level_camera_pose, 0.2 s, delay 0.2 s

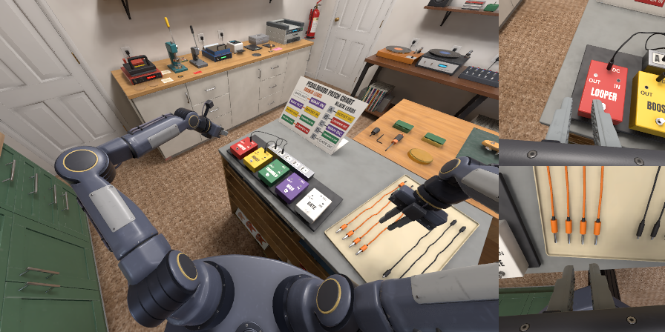R 435 515 198, -28 95 -12, 60 7 -80, 17. L -127 508 641, 45 70 55, 77 0 -64, 22. Base. Camera 688, 0 77 64, 100 0 0
R609629300472595488560507420017 L468627410545570555577500436022 B500500500

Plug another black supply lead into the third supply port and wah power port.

R625635281454584473552501415017
